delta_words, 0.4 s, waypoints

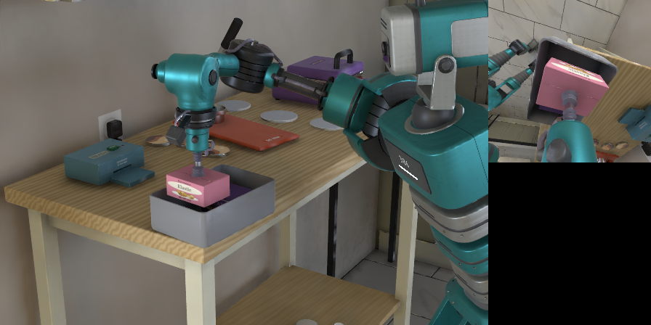R -85 501 1277, 0 100 0, -100 0 9, 0. Camera 1574, 0 35 94, 100 1 0

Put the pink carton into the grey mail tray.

R right 1 down 57 ccw 1
